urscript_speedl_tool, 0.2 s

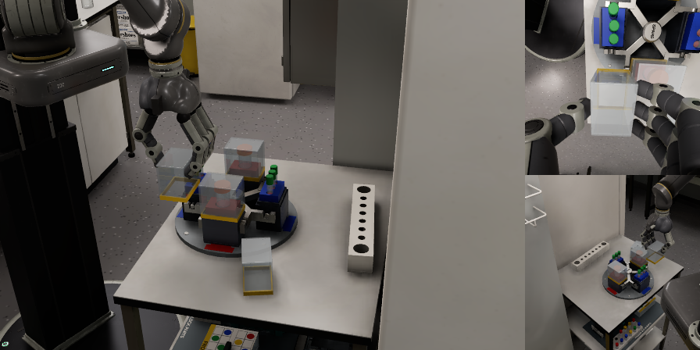R -181 593 1109, 1 100 -1, 97 -2 -25, 49, tips 0 -37 175, 30 36 178, 0 36 178, -30 36 178. Base. Camera 1637, -1 50 87, 100 2 0

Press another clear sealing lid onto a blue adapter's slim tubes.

speedl(in_tool([0.249, -0.009, -0.094, 0.00, 0.00, -0.02]), a=5)
rq_move(197)
set_thumb([0.000, 0.000, 0.000])
set_index([0.000, 0.000, 0.000])
set_middle([0.000, 0.000, 0.000])
set_ring([0.000, 0.000, 0.000])
set_base([0.000, 0.000, 0.00])
